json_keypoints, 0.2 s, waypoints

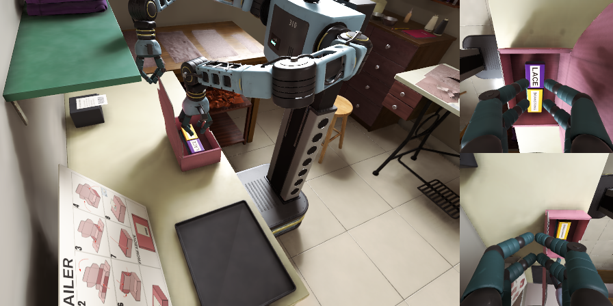R 559 -142 1034, 7 26 -96, -100 3 -7, 0, tips 19 -11 128, 19 5 127, -19 7 127, -19 -7 127. L 467 56 937, 2 -5 -100, 100 -3 2, 21, tips 19 19 130, 19 -18 130, -19 -18 130, -19 19 131. Base. Camera 690 719 1517, -35 -62 -71, -90 42 7
{"right": {"points": [549.9, -172.9, 1149.7, 568.8, -142.0, 1034.9, 548.8, -141.4, 1033.5], "thumb": [18.6, -10.8, 128.3], "index": [18.6, 5.4, 126.6], "middle": [-18.6, 7.3, 127.2], "ring": [-18.6, -7.3, 127.3]}, "left": {"points": [464.6, 61.8, 1056.7, 487.5, 55.0, 937.3, 446.5, 56.5, 936.4], "thumb": [18.6, 18.8, 130.4], "index": [18.6, -18.5, 130.4], "middle": [-18.6, -18.4, 130.2], "ring": [-18.6, 18.6, 130.5]}, "base": [0.0, 0.0, 0.000]}

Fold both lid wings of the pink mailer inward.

{"right": {"points": [550.2, -172.4, 1150.0, 578.1, -142.0, 1035.7, 539.9, -140.9, 1033.1], "thumb": [18.6, -17.4, 131.5], "index": [18.6, 17.2, 131.3], "middle": [-18.6, 16.7, 131.1], "ring": [-18.6, -16.9, 131.0]}, "left": {"points": [467.1, 112.0, 1103.6, 484.7, 95.1, 985.4, 458.4, 96.2, 984.2], "thumb": [18.6, 9.0, 127.5], "index": [18.6, -4.4, 125.0], "middle": [-18.6, -4.9, 124.9], "ring": [-18.6, 4.0, 125.2]}, "base": [0.0, 0.1, 0.000]}
